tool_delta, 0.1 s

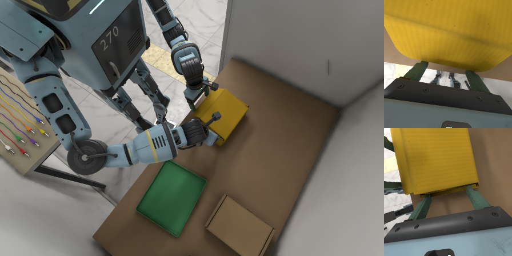R 39 791 312, 27 89 35, 79 0 -61, 85. L 9 806 464, 16 98 -12, -61 0 -80, 90. Base. Camera 876, -3 92 39, 100 4 0

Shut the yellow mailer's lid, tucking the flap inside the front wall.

R496499508499499499501 L531499484500501499499 B500500500
